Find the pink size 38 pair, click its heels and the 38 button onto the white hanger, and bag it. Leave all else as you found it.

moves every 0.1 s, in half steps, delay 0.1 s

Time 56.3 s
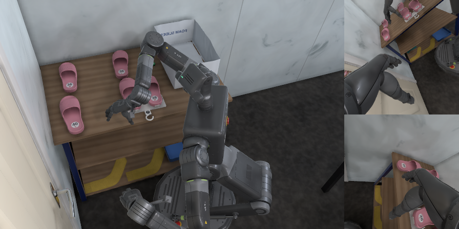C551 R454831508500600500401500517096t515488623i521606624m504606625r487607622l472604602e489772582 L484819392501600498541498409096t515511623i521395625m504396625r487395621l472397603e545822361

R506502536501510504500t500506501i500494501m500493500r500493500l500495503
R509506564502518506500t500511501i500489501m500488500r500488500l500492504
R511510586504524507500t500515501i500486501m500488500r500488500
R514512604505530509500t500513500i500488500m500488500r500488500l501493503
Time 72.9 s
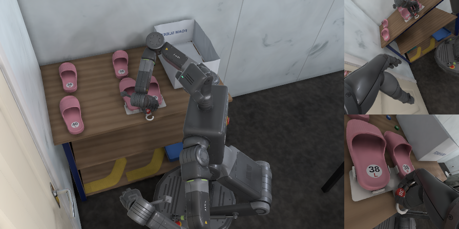C551 R484866555500600500543500590023t515528624i521565626m504567625r488560622l472563610e493783596 L484818392501600498541498409096t515511623i521395625m504396625r487395621l472397603e545822361

Rt500499500i500502500m500502500r500502500l500502500
Rt500499500i500502500m500503500r500503500l500503500
Rt500498500i500503500m500503500r500504500l500504500
Rt500492500i500507500m500506500r500511500l500510500
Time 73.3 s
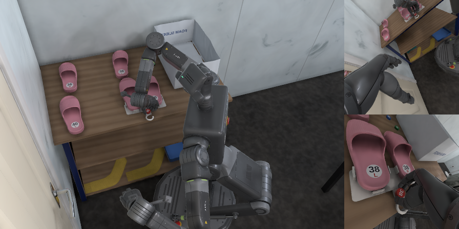C551 R484866555500600500543500590028t515526625i521568626m504570626r488563622l472566610e493783596 L484818392501600498541498409096t515511623i521395625m504396625r487395621l472397603e545822361

Rt500493500i500506500m500503500r500511500l500510500
Rt500496500
hold
hold
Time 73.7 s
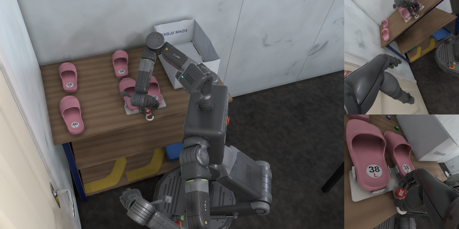C551 R484866555500600500543500590038t515520625i521574626m504573626r487574622l472576610e493783596 L484818392501600498541498409096t515511623i521395625m504396625r487395621l472397603e545822361

hold
R500496500l501500500
R501492502
R500486500
R500482500499500502500
R498480494493500504500
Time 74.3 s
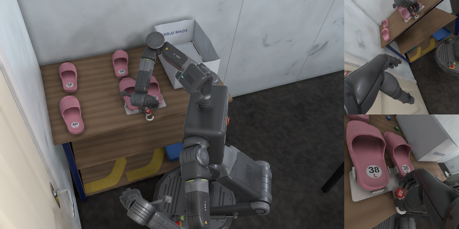C551 R484864555500600500543500590038t515520625i521574626m504573626r487574622l473576610e493781596 L484818392501600498541498409096t515511623i521395625m504396625r487395621l472397603e545822361

R497482488486502508500
R495488483482502509500
R495496481480500510500
R494506485482500509500
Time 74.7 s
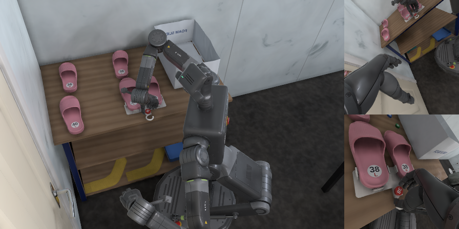C551 R483861551494599489543512589038t515520625i521574626m504573626r487574622l473576610e496781599 L484818392501600498541498409096t515511623i521395625m504396625r487395621l472397603e545822361

R495514491487500506500
R498520494493500504500
R501524498
R499528498
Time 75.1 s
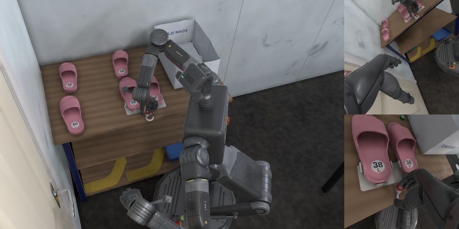C551 R482863550491598484543518589037t515520625i521573625m504572625r487574622l473576610e497782601 L485818392501600498541498409096t515511623i521395625m504396625r487395621l472397603e545822361

R499532498
R499534498m501503501
hold
R497526495i500504502m501506502
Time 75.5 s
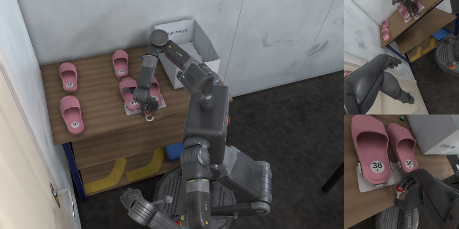C551 R482864550491599486543517589035t515520625i521570624m504569624r487574622l473576610e496783601 L485818392501600498541498409096t515511623i521395625m504396625r487395621l472397603e545822361

R497514495i500505503e501500502
R497500495i500506503m500507503
R499486496m500507503
R500482500i500504501
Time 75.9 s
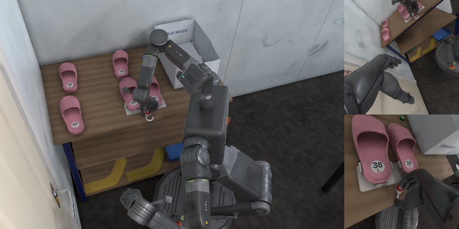C551 R482863549491598485543518589039t515520625i521574626m504575626r487574622l473576610e497781600 L485819392501600498541498409096t515511623i521395625m504396625r487395621l472397603e545822361

Ri500502500m500500499
Ri500498499m500497499
R502498501
Rm500498500
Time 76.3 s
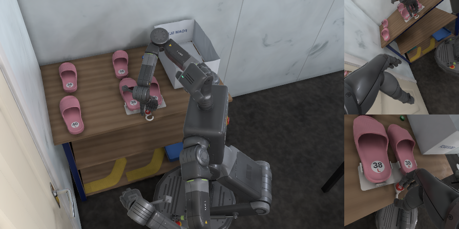C551 R482861549491598483542519588040t515520625i521575626m504575626r487574622l473576610e498780601 L485818392501600498541498409096t515511623i521395625m504396625r487395621l472397603e545822361

R501496502t500498500i500501500m500501500r500502500l500503500
R501488502t500492500i500507500m500507500r500508500l500508500
R501476502t500487500i500513500m500513500r500513500l500513499
R497464503500492500500t500483500i500517500m500516500r500516500l500514498
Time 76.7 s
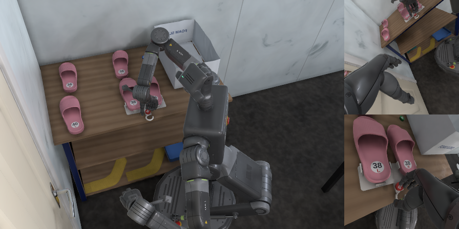C551 R482858549491598483542519589057t515511625i521583626m504583626r487584622l473586609e498779601 L484818392501600498541498409096t515511623i521395625m504396625r487395621l472397603e545822361

R495460505502480499500t500482499i500518499m500518499r500517499l500514496
R490470509502464499500t500481499i500516499m500518499r500515499l500514495
R487484512504452499500t500485498i500511499m500515499r500512500l499512494
R483496515504442499500i500507499m500509500r500508500l500507496
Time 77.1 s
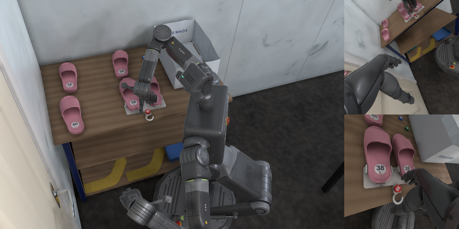C551 R480853551496599483518517597096t515490624i521602625m504604625r487603622l472602603e501776602 L484818392501600498541498409096t515511623i521395625m504396625r487395621l472397603e545822361

R484500517506436498500i500504499r500506500l500504498e511494509
R484502517506434500500l500500501e514494513
R483502515506434500500l500499501e517494516
R483502515505434503500i500501500l499500500e522500521
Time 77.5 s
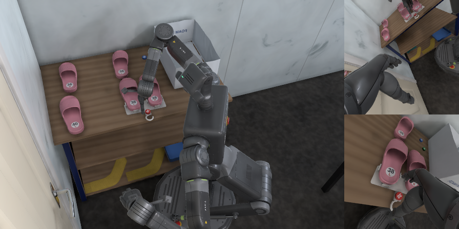C551 R477853554503599487474513596096t515488623i521605624m504606625r487607622l472603603e503775605 L484818392501600498541498409096t515511623i521395625m504396625r487395621l472397603e545822361

R484504517505434503500l500501499e528502528
R484502517505434503500
R485502514505434503500
R485504514503434503500
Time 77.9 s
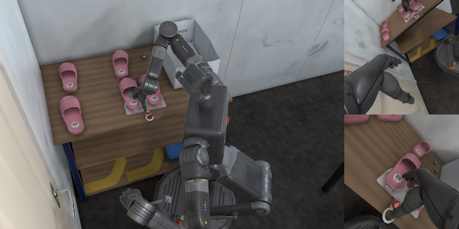C551 R474854557506599492438510578096t515488623i521606624m504606625r487607622l473601604e510776611 L484818392501600498541498409096t515511623i521395625m504396625r487395621l472397603e545822361

R485502514503434503500
R486502516503434505500
R486502516503434505500e561514542
R484502517502434506500e567516542
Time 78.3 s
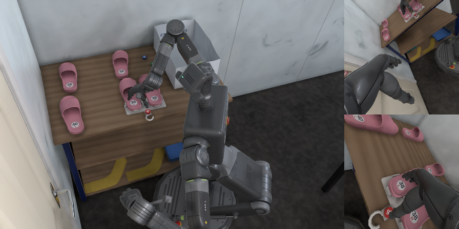C551 R470854560506600498408506538096t515488623i521606624m504606625r487607622l473601604e520780620 L484818392501600498541498409096t515511623i521395625m504396625r487395621l472397603e545822361

R483502515502434506500e568536544
R484502517500434506500e572548543
R486504518500434506500
R486506518500438506500
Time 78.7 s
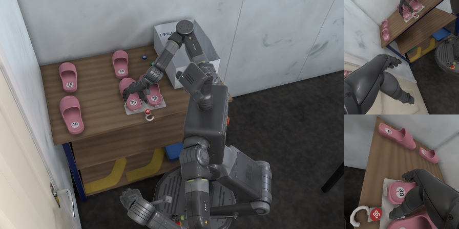C551 R467855563502600500400502494096t515488623i521606624m504606625r487607622l473601604e534787627 L485818392501600498541498409096t515511623i521395625m504396625r487395621l472397603e545822361

R487510514500444506500
R491516511499456504500e526524512
R494518508501472502500e514524505
R497512505500486500500
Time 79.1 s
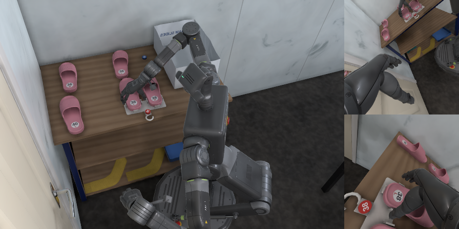C551 R466858565500600500405500469096t515488623i521606624m504606625r487607622l473601604e540791630 L485818392501600498541498409096t515511623i521395625m504396625r487395621l472397603e545822361

hold
R501500502
hold
hold
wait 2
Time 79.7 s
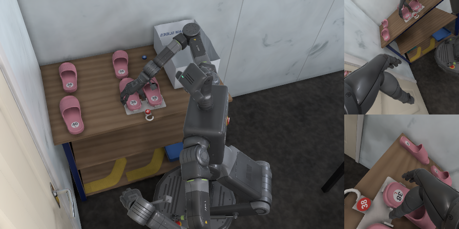C551 R465858565500600500406500467096t515488623i521606624m504606625r487607622l473602603e540792630 L485818392501600498541498409096t515511623i521395625m504396625r487395621l472397603e545822361

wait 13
R495502512
R490504523
R484510542
R481514553501500502500
R480520557
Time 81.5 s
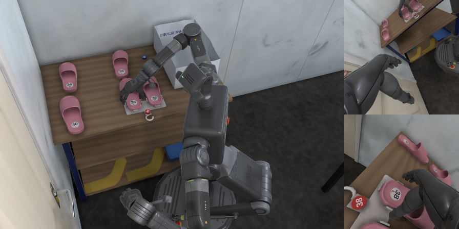C551 R463860570500600500406500467096t515488623i521606624m504606625r487607622l473602603e543793631 L485818392501600498541498409096t515511623i521395625m504396625r487395621l472397603e545822361

R481524553
R486528539
R490528525
R497524511
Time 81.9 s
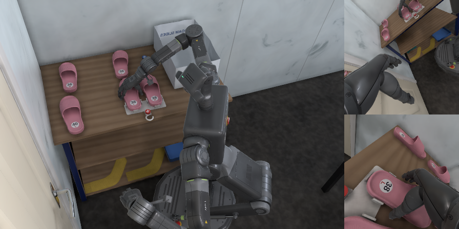C551 R460865579500600500406500467096t515488623i521606624m504606625r487607622l472603603e544795631 L485818392501600498541498409096t515511623i521395625m504396625r487395621l472397603e545822361

R499518504
hold
R500504500
Rl499502499
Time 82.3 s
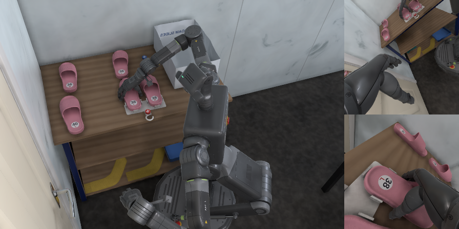C551 R459868580499600500406500467096t515488623i521606624m504606625r487607622l472603603e544796631 L485818392501600498541498409096t515511623i521395625m504396625r487395621l472397603e545822361

hold
R501500502
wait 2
Rl500499500
hold
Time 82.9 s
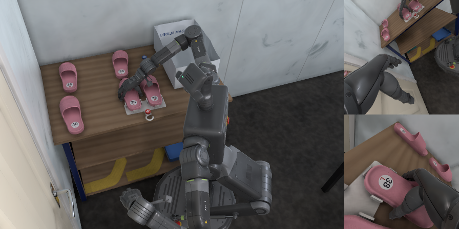C551 R460868580500600500406500467096t515488623i521606624m504606625r487607622l472605602e544796631 L485818392501600498541498409096t515511623i521395625m504396625r487395621l472397603e545822361

hold
Rl501499501
hold
hold
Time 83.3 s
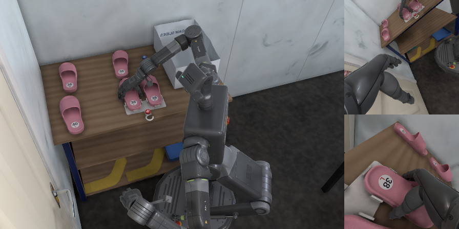C551 R460868580500600500406500467096t515488623i521606624m504606625r487607622l472604602e544796631 L485818392501600498541498409096t515511623i521395625m504396625r487395621l472397603e545822361

Rl500501500
hold
Rl499501499
hold
Rl499502499
hold
Rl499503498
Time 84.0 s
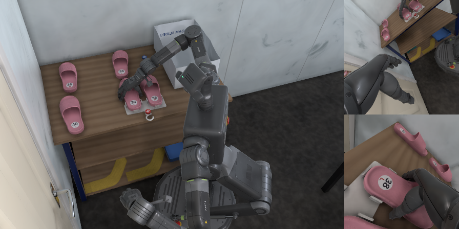C551 R460868580500600500406500467096t515488623i521606624m504606625r487607622l472604602e544796631 L485818392501600498541498409096t515511623i521395625m504396625r487395621l472397603e545822361

Rt500504501i500499500m500499500r500499500l500499500
Rt500510501i500495501m500495500r500495500l500496502
Rl500499500
Rt500503501i500492501m500495500r500495500
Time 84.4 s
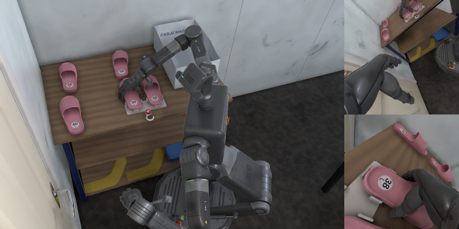C551 R460868580500600500406500467094t515493623i521602625m504603625r487603622l472601604e544796631 L485818392501600498541498409096t515511623i521395625m504396625r487395621l472397603e545822361

Rm500495500r500495500
Ri500495500m500495500r500495500
Ri500496500m500495500r500495500
Ri500496500m500495500r500495500
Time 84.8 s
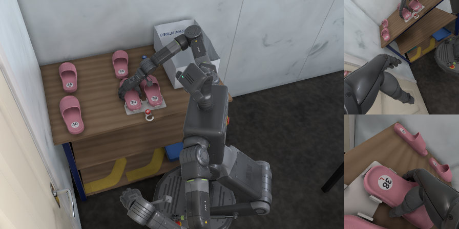C551 R460868580500600500406500467089t516492624i521595625m504597625r487597622l472601604e544796631 L485818392501600498541498409096t515511623i521395625m504396625r487395621l472397603e545822361

Ri500495500m500495500r500499500
Ri500499500m499500500l500499500
Rt500516503i500495501m500498500r500498500l500498501
Rt500528503i500490501m500495500r500497500l500498501
Rt500535502i499485501m500492500r500496501l500498501
Rr500495501
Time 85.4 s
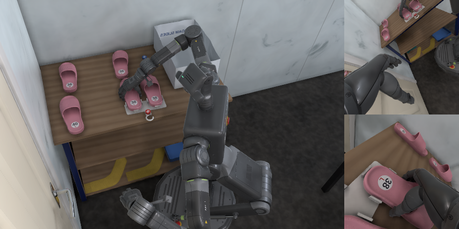C551 R460868580500600500406500467084t516494625i521592626m504595625r487596622l472599605e544796631 L485818392501600498541498409096t515511623i521395625m504396625r487395621l472397603e545822361

Rm500492500
R500496500i500485500
R500492500t498531501
R498480501
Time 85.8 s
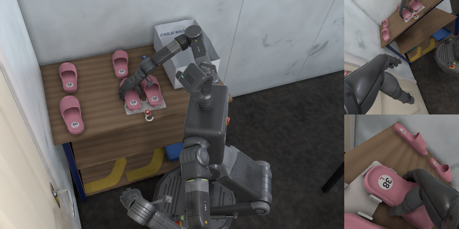C551 R460867580500600500406500467084t517495625i521592626m504595625r487596622l472599605e544796631 L484818392501600498541498409096t515511623i521395625m504396625r487395621l472397603e545822361

R499468502
R500466500
R500468500
R500478500t496530501i500484500
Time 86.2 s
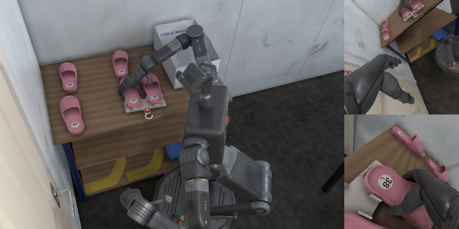C551 R460862580499600500406499467084t517495625i521593626m504595625r487596622l472599605e546795631 L485818392501600498541498409096t515511623i521395625m504396625r487395621l472397603e545822361

hold
hold
Rt495530501m501491500r501495500l502499501
hold
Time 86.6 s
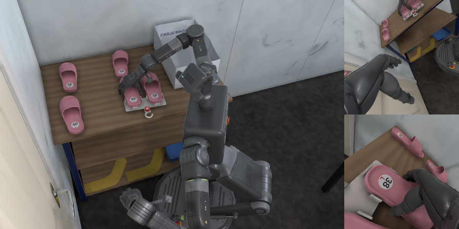C551 R460861580499600500406499467084t517495625i521593625m504595625r487596622l472599605e546795631 L484818392501600498541498409096t515511623i521395625m504396625r487395621l472397603e545822361

hold
Rt496530501l500502499
R499498498501500498500
Rl500503499
